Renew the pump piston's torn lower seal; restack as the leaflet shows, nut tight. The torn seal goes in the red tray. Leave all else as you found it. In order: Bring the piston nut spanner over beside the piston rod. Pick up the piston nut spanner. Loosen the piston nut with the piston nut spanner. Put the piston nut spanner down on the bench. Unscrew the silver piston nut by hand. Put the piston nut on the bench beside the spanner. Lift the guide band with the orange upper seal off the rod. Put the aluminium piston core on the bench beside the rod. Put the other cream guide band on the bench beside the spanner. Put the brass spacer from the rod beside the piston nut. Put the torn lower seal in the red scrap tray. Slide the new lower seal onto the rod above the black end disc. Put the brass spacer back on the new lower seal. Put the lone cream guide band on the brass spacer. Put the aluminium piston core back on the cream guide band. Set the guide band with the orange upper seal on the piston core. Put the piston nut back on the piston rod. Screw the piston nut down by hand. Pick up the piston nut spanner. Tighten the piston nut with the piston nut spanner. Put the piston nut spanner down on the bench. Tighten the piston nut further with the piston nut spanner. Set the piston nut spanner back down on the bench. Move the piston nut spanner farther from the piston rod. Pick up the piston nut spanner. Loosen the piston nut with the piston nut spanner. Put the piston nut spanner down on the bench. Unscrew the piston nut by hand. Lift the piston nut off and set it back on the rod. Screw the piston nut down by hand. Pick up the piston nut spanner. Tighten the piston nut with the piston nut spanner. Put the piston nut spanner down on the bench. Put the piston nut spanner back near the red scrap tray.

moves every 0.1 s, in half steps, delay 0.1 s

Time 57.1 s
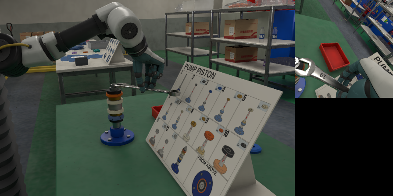C517 R498551452499600505558496582014t515532624i524560626m507561625r490543556l478542551e408520426

R502486467500504500500
R481498447501508502500
R462524429501522504500
R453546424504536505500
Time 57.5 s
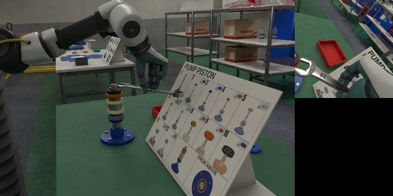C517 R499550445498600506561496579014t515532624i523561626m507561625r490543556l478542551e409517423

R449574436504548505500
R450590449504556505500
R453602462503558503500
R457604472503552501500
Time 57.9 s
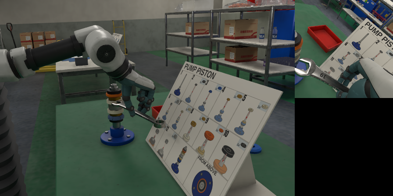C517 R490566432497600509583497555014t515532624i523561626m507561625r490543556l478542551e394523408

R464598484502540499500
R474586495500526500500
R486560503500514500500
R492536507
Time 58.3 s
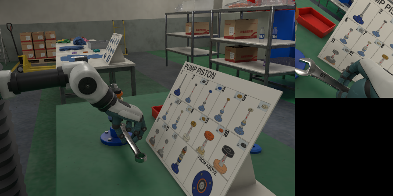C517 R484585429499599511594497533014t515532624i523561626m507561625r490543556l478542551e382531407

R496514506
Rt504527490
hold
hold
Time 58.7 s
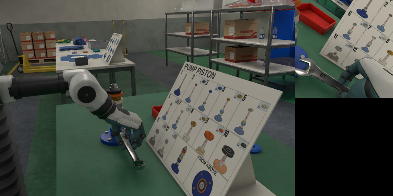C517 R483589430500599511595497532014t515532624i523561626m507561625r490543556l478542551e381533409

R497506508500502500500
R495518515
R491532521502504499500
R491534521501504497500
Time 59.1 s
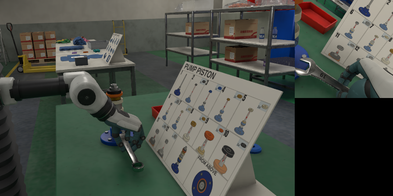C517 R483591431500599511595497531014t515532624i523561626m507561625r490543556l478542551e381534411

R492528514499504498500
R497518508t503521493i499489497m499492497
Rt501507498i500496499m500497499
Rt500499500i500501500m500501500
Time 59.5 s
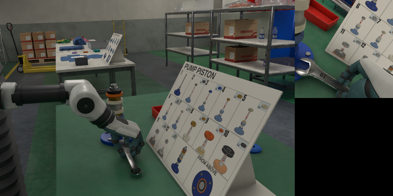C517 R482597434501599511596496529014t515531624i524561626m507561626r490543556l478542551e380537415

Rt500497500i499503500m500503500
Rt500496500i499505500m500505500
Rt500492499i500509499m500509499r500498504l501499504
Rt500495500i500506499m500506500r500499504l500499503
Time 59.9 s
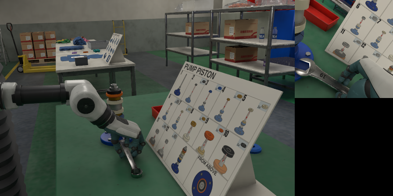C517 R482597434501599511596496529023t515527625i523565626m507566626r490543556l478541551e380537415

Rr500498507l501498505
R498498501l500499503
Rr500500504
Rt500501500r500500502l501500502
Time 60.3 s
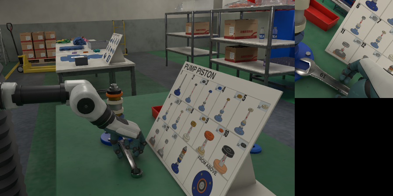C517 R482597434501599511596496529032t515523625i523570625m507570626r490540563l478539556e380537415

Rr500500502l501500502
hold
Rr500500501l500500502
R498492501
R496482501
R496462506500502500500
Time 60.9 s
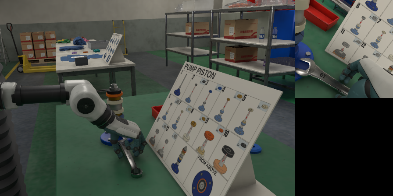C517 R482596434501599511596496529031t515524625i523570625m507570626r490540566l478539559e379537415

R494436513498506501500
R491412525495510504500t500504499i500499500m499498499
R487392537491516506500t501508498i500497499m499496498r500500498l501500498
R482382548490518508500t500502500i500499500m500498500r501500500l501500500
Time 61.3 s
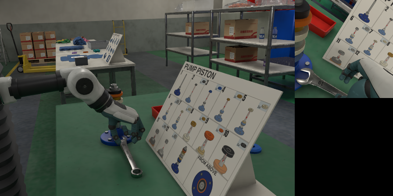C517 R481584437500600509597498524028t515526624i523570625m506569625r490540566l478539559e378536412

R482380554490520508500t500504500i500498500m500498500r500500499l500500499
R480384564490520508500t499496501i500500501m500501501r500500501l500500501
R477394573491516506500
R473404586493514505500
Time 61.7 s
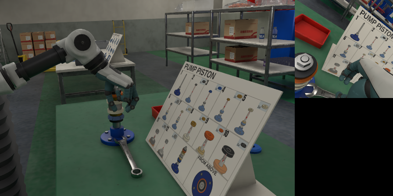C517 R477562447496600503599503511025t515528624i523568626m506568625r490540565l479539559e381538419

R471412595494512500500
R471432595497510497500
R472460582498508494500
R479492556500508494500
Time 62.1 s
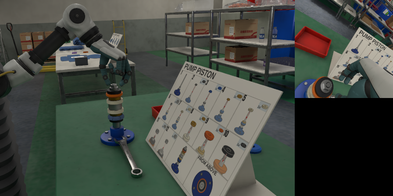C517 R472547464497600500600503503028t515525624i523568626m506568625r490540566l479539559e385542443

R488516528
R493526509499502498500t500505500i500493500m500495500
R497520503
R499510503t500505500m500495500
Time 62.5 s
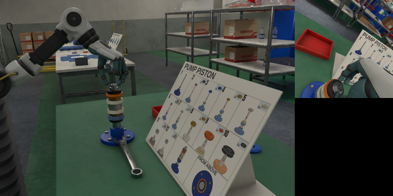C517 R470550469500600500600500500022t515528624i523565626m506566625r490540566l479539559e380544453

Rt500502499i500497499m500499499
Rt501510497i499493498m500496498r500500498l500500499
Rt502517494i499490496m500493496r500500497l501500497
Rt503521492i498488495m500491496r500500497
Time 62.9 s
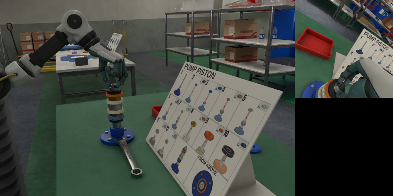C517 R470551469500600500600500500014t515532623i523561626m506561624r490540565l478539559e380544454

Ri498488495r500500497l501501497
Rt502518494i498488496m500494498r500500497
Rt502514496i499490497m500495499r500500497l500500498
Rm499496499r500500497l500500498
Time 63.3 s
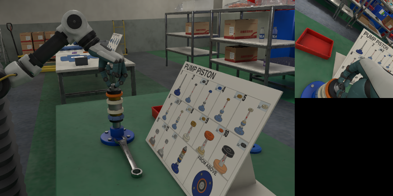C517 R470551469500600500600500500012t515533623i524561625m506560624r490540561l479540555e379544453

R497496503t502512496i498491497l500500498
R498496505t502510497i498492498m500498499r500501497l500501498
Rt501509497i498493498l500501498
hold
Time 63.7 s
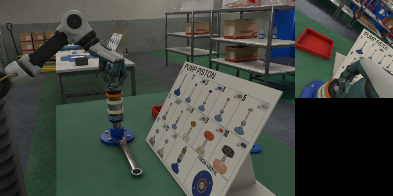C517 R470551469500600500600500500012t515533623i524561625m506560624r490541558l479541552e379544454

Rt502510497i499492497r499501499l500501499
Rt502511497i499491497m500497499
R497496503500492500500t502513496m500496498r500502499
R499496503500458500500
R499496503500420500500
R499496503502394499500
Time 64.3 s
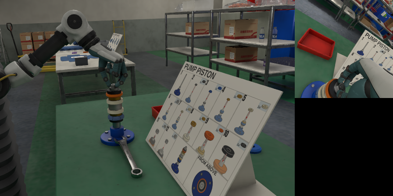C517 R470551469500600500600500509012t514533623i524561625m506560624r490543556l478542551e380544451

R497496503502386499500t502509498i499493498m500499500
R497496503503386501500
R497496503501382502500t503511497m500498500
R497496503501378502500t503512496i498492497m500497499
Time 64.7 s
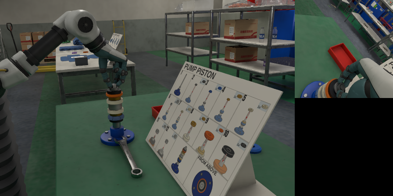C517 R470551469500600499568500573013t514533624i524561625m506560624r490543556l478542551e387538429

R498498505503378501500t502511497
R496496506503410501500t501505499i499496499m500499500
R495496504503464501500t499500500i501500500m500501500
R494498502502530499500t500498499i501503500m500503500
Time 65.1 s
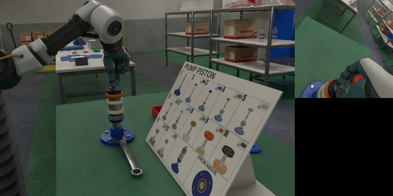C517 R470551469500600500500500600013t515532624i524561625m506560624r490543556l478542551e401528429

R496498501499582498500t500497499i500505500m500505500
R496498501499612498500t500498500
R497496503499622498500
R497496503502618499500i500502500r500499502l500499501
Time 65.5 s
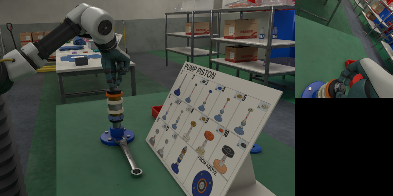C517 R470551469500600499539501592021t514528624i524565625m506564624r490543556l478542551e393533425

R500496504499614498500t501499500m500501501r500497503l500500503
R499496503499610498500m500502501r500498506l500499503
R499498503497612499500r500499504l501498506
R498498501497612499500t500504500i500495500m500496500r500500507l501498506
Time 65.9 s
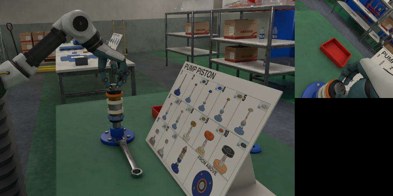C517 R470551469500600501592500540024t515527624i524567625m506566625r490540560l478541554e383542440

R496496501498616501500
R496494501497616499500i500495500m500495500
R497496503497576499500t500501500i499499500m500499500
R497498503497518499500t501505499i499497499m500497499r500500498l500500499
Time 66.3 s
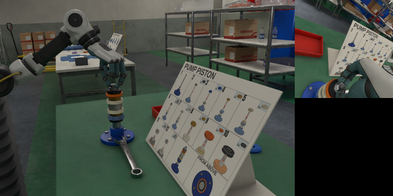C517 R470551469500600501594501466017t515531624i524562625m506563625r490540566l479539560e379543463

R497498499498452501500t501506498m500497498r500500497l500500498
R497498499500408500500t501508498i500495499m500495498l500500497
R497496499500388500500t500509498r500500497
R496496501500386500500i499495499m500495499r500500497l501501498
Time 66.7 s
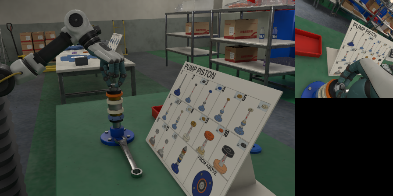C517 R470551469500600500598500481014t516532624i524561625m506562625r490540564l479539558e379543459

R499496503500388500500t498511497i499494498m500494498l501501498
R499496503502390499500t498512497i499493498m500493498r499501498l500501498
R499496503502388499500t498514496i499493498m500492498r499501498l500500498
R497496503503384501500t498514495m500493497r500501498l500500498
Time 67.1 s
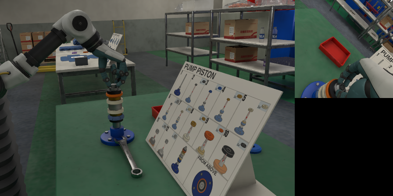C517 R470551469500600499584500554012t517533624i524559625m506561625r490541561l479540555e384541435

R499498503501380502500t498511497i499496499m500494498r500501497l500501498
R499498503501374502500t498507497i499498499m500496498l500501498
R499496503502392499500t497505498i499500500m500497499
R499496503503434501500t497504499i500501500m500498499r500501499
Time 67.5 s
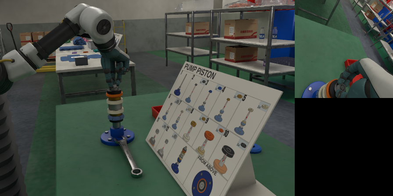C517 R470551469500600499521501598011t517533624i524558625m506561625r490542557l478541552e397531427

R499496503503476501500t497506498i500499500m500497499r500501500
R499496503t497509498m500496499
Rr500500499
Rt498507498m500497499
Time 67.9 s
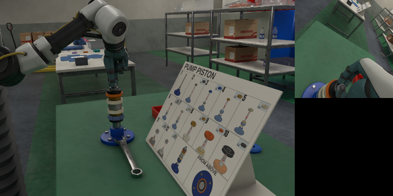C517 R470551469500600500491499600012t516532624i524559625m506561625r490543557l478541552e402527430

R500498504499508498500t499502499i500499500m500499499r500500499
R500498504499520498500t500499500i500501500m500501500r500500501
R499498503498554501500t500497500i500503500m500503500
R499498503498592501500t500496500i500505500m500505500
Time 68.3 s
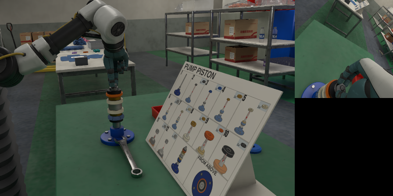C517 R470551469500600500497500600014t516531624i524559625m506561625r490542557l478541552e401528429

R498498501500616500500
R496496501501620497500t500499500i500504500
R496496501499616498500i500503500r500500502l500499501
R497496503499612498500t499500500l501498505
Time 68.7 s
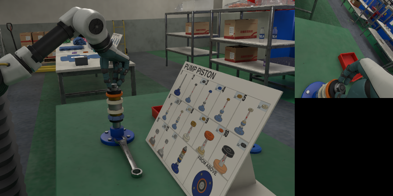C517 R470551469500600500560500580023t516527624i524564625m506566625r490542557l478541552e389536427

R499496503497610499500r500498506
R499498503498610501500i500501500l500499503
R499498503498610501500t500505500i500496500m500495500r500499505l500500504
R498500501498616501500t500505500
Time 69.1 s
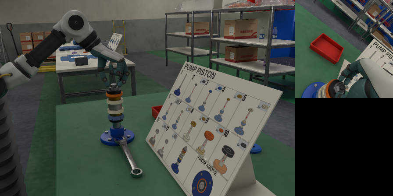C517 R470551469500600501598500518024t515527624i524566625m506566625r490540563l479539556e380544447

R496498501496606501500i500495500r500500502
R497496503t500504499i500499500m500499499
R499496503498504501500t501511497i499497499m500496498r500500498l500500498
R498498501498442501500t502517494i499493497m500492496r500500497l501500497
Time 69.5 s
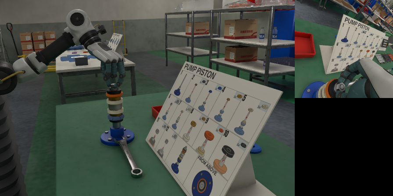C517 R470551469500600501589500454015t515532624i524562625m506563625r490540566l479539560e380542466

R497498499500402500500t502515495
R497496499500386500500t500516494i499494498m500492497r500500497l501501497
R498496501500384500500t499518494i499493498m500491497r500500497
R499496503500388500500r500500497l500500498
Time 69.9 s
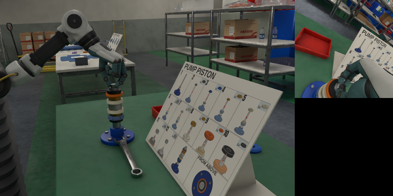C517 R470551469500600500600500504011t517534623i524560624m506561624r490540562l479540556e380544452

R499496503500388500500r500500497l500500498
R499498503502386499500t498516494i499495498m500493497l500500498
R499498503503380501500t498513496i499496499m500494498r500501497l500501498
R499498503503376501500t498511496i499497499m500495498l500501498
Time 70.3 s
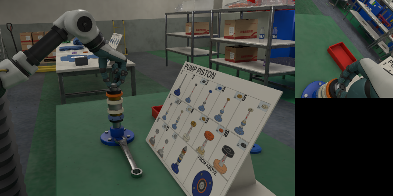C517 R470551469500600499571501571011t517534624i524559624m506561625r491540559l479540553e387538430

R500498504503374501500i499498499
R500496504503402501500t499505498i500499499m500497499
R500496504503458501500t500501500i501500500m500500501r500500501l500499501
R498496505500524500500t500499500i500502500m500503500
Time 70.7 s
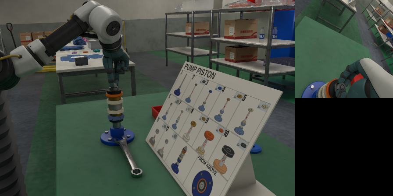C517 R470551469500600500501500600012t517533624i524560624m507561625r491541557l479541551e400529429

R497498503499578498500t499497500i500504501m500505500
R496498501499610498500
R496496501500620500500i500502500
R497494503502618499500t500499500i500501500r500500502l501500502
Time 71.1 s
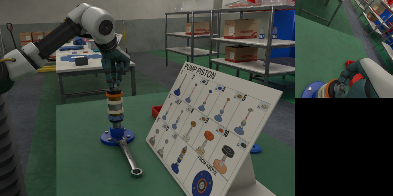C517 R470551469500600500546501589020t516529624i524563625m507566625r491541558l478540552e390535426

R497496503499616498500t499498500i500502500m500501500r500498503l500500503
R499498503499612498500r500498503l500500503
R499498503497610499500i500502500r500499503l500500503
R498498501498612501500t499503500i500498500m500497500r499501505l501499504
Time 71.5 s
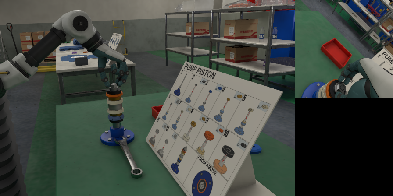C517 R470551469500600501591500541023t516528624i524565625m507566625r491539561l478540555e383542439

R498496501498616501500t499504500m500496500
R498496501498618501500i500497500m500496500
R497496503497578499500t500501500i500501500m499500500l500500501
R497496503497524499500t502512497i499496499m499496498r500500499l500500499
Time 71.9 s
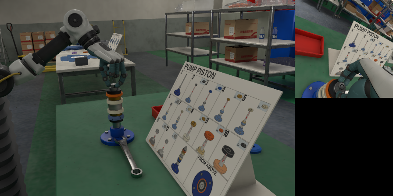C517 R470551469500600501595501467018t515530624i524563625m507563625r490540565l479539559e380543462

R498496501498458501500t503524491i498489497m499489495r500500497l500500497
R497498499498410501500t504530486i498485495m500484493
R499496498499388498500t502527488i498488496m500486494r500500497l501501497
R499496498499384498500t501526489i498490496r500500497
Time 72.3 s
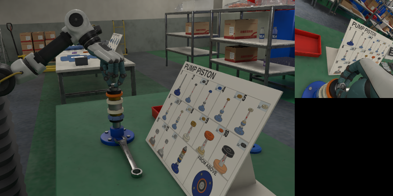C517 R470551470499600500598501479010t517535623i524559624m506561624r490540563l479539557e379543460

R500496500500390500500t500523490i498491497m499488495l501501498
R501496502500390500500t499520492i499493497m499491496r500501497l500500498
R501496502500388500500t498516494i499495498m500493497l500500498
R501496502503382501500t497513496i499496499m500494498r500501497l500500498
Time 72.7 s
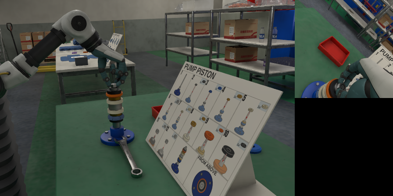C517 R470551469500600499586501552010t517535623i524559624m506561624r490540560l479540554e384541436

R501496502503378501500t497512496i499497499l500501498
R501496504503374501500t497511496m500494498r500501498
R500496504503388501500l500501499
R500496504503428501500r500501499
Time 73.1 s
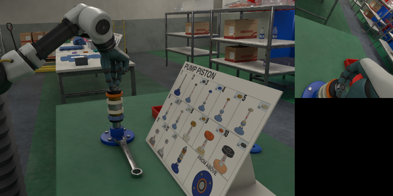C517 R470551469500600499523501597011t516534623i523560624m506561625r490541557l478541552e396531426

Rt498515495i499496499m500493497r499502499
Rt499517494i499495499
hold
Rt499515495i500496499
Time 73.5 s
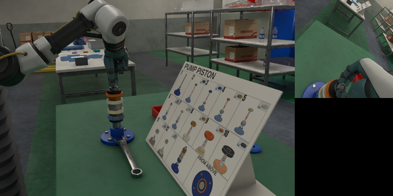C517 R470551469500600500492500600011t516534623i523559624m506561624r490543556l478542551e402527430

R500496506500506500500t499507498i500498499m500497499
R500496506500518500500t500499500i500501500m500501500
R498496505499550498500t500498500i499503500m500503500
R497498503499588498500t500498500i500504500m500504500
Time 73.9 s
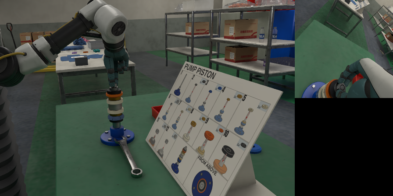C517 R470551469499600500496500600013t516532624i524559624m506561625r490543556l478542551e401528429

R496498501499614498500i500503500
R496496501502620499500
R497494503502616499500
R500496504499612498500
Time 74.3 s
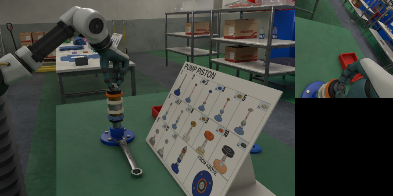C517 R470551469500600500559500581019t516530624i523563624m506565625r490543556l478542551e389536426

R500498504497612499500
R499500503498610501500t500499500i500501500r500499502l500499501
R498498501498610501500t499503501i500498501m500496501r501497510l501498509
R498498501498614501500l501498508
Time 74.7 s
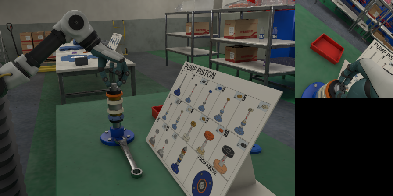C517 R470551469500600501599500510020t516530624i523564624m506565625r490542557l478541552e380544453

R497496503496610501500t499503500i500497500
R497498503496568501500t501506498i500499499m500499499
R499498503498510501500t501503499i500499500
R498498501498446501500m500498500
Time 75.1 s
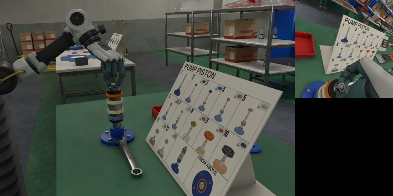C517 R470551469500600500589500454015t515532624i523562625m506562625r491540566l479539559e380542466

R497496499500404500500t500505499m500497499
R497496499500384500500t500511497i500497499m500495498r499500498l500500498
R498496501500386500500t500515495i499495498m500494497r500500497
R499496503500388500500t499513496i499496498m500495498r500500497l501500497
